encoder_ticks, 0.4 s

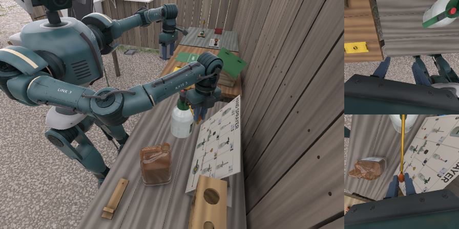R joints 87 7 -68 52 74 -105 -89, 589 -70 305, 0 -1 -100, 76 65 -1, 17. L joints 93 74 -74 119 -79 107 -150, 359 326 345, -2 1 -100, -30 -96 0, 59. Torso joints 438. Base. Camera 594 -553 746, -16 72 -68, 97 25 3
3036,2131,1269,2640,2889,856,1039,17,3109,2890,1211,3407,1153,3270,343,59,438,0,0,2048

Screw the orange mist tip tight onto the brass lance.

3016,2124,1312,2642,2844,836,1538,0,3109,2889,1211,3407,1153,3270,343,59,438,0,0,2048
